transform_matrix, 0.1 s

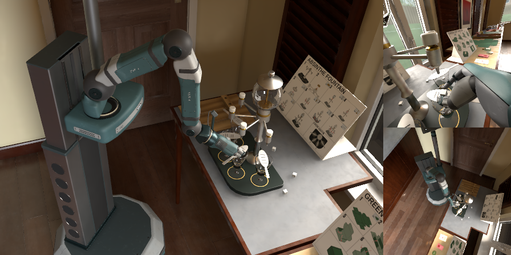R 557 187 163, 34 65 -68, 88 -47 -2, 14, tips 16 27 124, 15 67 125, 7 44 72. Base. Camera 837 -1051 1415, -27 69 -67, 92 40 4
matrix: 0.333 0.881 0.335 0.557 0.590 -0.472 0.654 0.187 0.735 -0.020 -0.678 0.163; gripper: 0.014; thumb: 0.016 0.027 0.124; index: 0.015 0.067 0.125; middle: 0.007 0.044 0.072
base: 0.000 0.000 0.000

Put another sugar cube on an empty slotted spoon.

matrix: 0.334 0.881 0.337 0.556 0.591 -0.474 0.653 0.186 0.735 -0.019 -0.678 0.165; thumb: 0.016 0.026 0.124; middle: 0.007 0.043 0.074
